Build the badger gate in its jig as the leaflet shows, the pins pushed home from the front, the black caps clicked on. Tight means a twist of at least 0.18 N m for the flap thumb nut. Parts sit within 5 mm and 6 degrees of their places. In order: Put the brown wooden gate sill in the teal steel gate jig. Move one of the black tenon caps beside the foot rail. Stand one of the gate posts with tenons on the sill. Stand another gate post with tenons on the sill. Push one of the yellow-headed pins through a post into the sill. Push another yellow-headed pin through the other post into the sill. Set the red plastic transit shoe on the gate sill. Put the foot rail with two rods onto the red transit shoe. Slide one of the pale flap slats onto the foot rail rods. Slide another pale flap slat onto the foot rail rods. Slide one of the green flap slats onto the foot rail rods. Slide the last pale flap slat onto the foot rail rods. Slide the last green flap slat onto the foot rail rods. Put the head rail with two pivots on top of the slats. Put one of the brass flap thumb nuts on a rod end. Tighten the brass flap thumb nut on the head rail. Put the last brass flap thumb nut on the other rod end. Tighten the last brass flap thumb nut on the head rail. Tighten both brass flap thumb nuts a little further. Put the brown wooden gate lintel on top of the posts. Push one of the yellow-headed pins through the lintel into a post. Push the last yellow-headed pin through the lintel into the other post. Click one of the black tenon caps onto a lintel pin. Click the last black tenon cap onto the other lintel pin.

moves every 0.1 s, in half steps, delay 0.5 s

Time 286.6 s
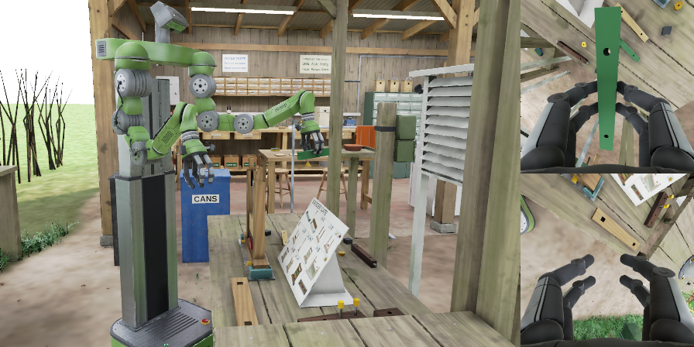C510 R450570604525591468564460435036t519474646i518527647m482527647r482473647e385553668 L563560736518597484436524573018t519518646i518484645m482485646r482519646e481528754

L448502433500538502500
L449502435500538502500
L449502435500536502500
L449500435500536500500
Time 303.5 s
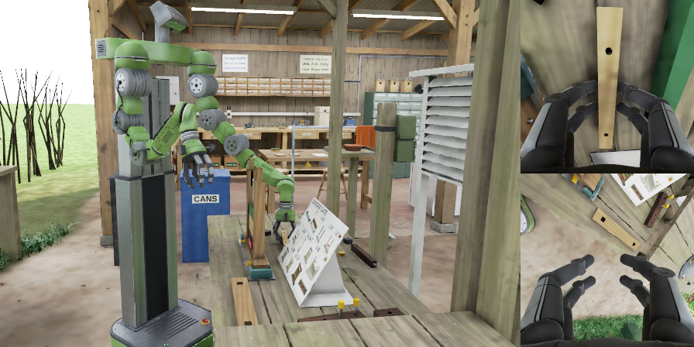C510 R450570605525591468564460434036t519474646i518527647m482527647r482473647e385554668 L530658712500600500600500501022t518519647i518480647m482480647r482522646e472552739

Lt500474487i500536481m500536481r500467481
R495498497 Lt500472485i500538478m500538478r500464478
R482498479 L498488500t500473486m500537479r500465479
R467498457 L498476500
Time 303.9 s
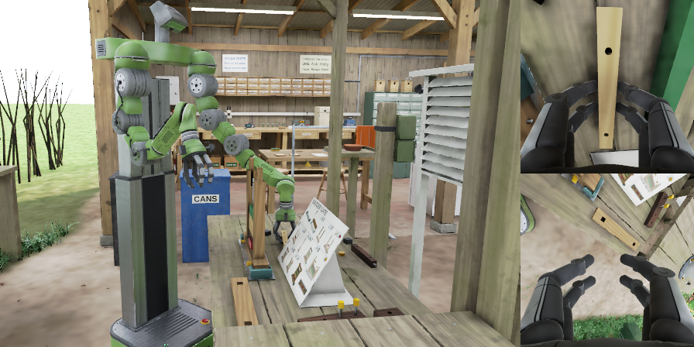C510 R450570605525591468564460434036t519474646i518527647m482527647r482473647e385554668 L530658712500600500600500501023t518519647i518480646m482480647r482519647e472552739

R451500438 L498456500r500465480
R443500426 L498438498500504500500
R448498431 L499430494500516500500
R457498447 L500432488500526502500
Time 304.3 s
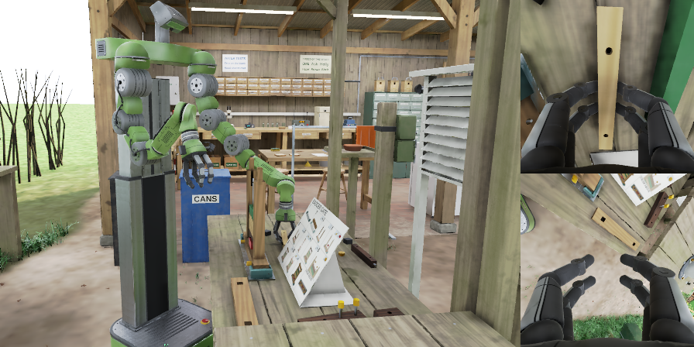C510 R450570604525591468564460434036t519474646i518527647m482527647r482473647e385554668 L530658712500600500600500501017t518516646i518483646m482483646r482516646e472552739

R476498472 L501436484500532502500
Re501502496 L502438481500536502500e502474491
L502438481500538502500
L502438479500538500500
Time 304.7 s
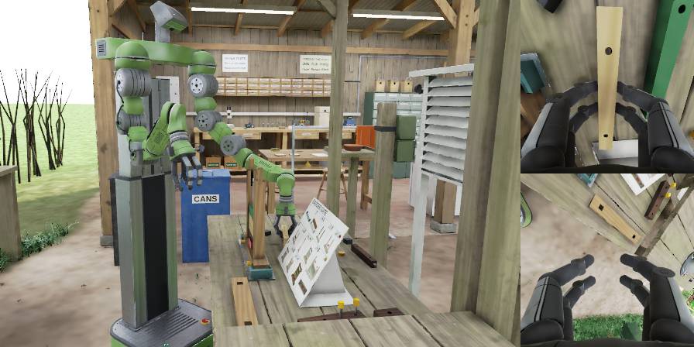C510 R441570592525591469564460434036t519474646i518527647m482527647r482473647e385553664 L530649712500600500600500500017t518516646i518483646m482483646r482516645e467552742

L498440480500538500500
L496438478500538500500
L495440474502538500500
L492444471502538500500
